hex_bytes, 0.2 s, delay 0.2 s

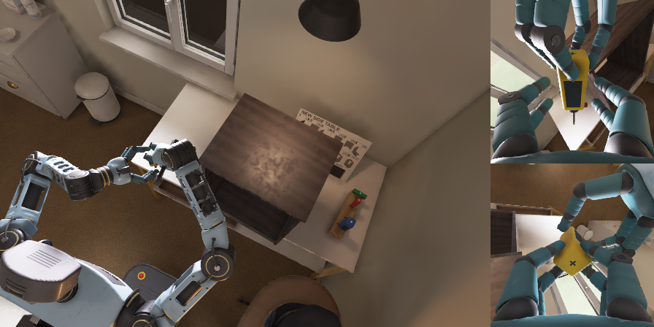R -198 955 431, -41 85 33, -85 -49 21, 19, tips 20 -17 130, 19 19 130, -19 17 130, -19 -17 130. L -240 983 430, 73 41 55, 34 49 -81, 62, tips 19 39 131, 19 -39 131, -19 -39 131, -19 39 131. Base. Camera 2448, 7 91 40, 100 -8 0

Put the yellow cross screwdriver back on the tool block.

800800800800800800F598008008008008008008008008008008008008077F6770800800800723800800800800800800800800800800800800800800800
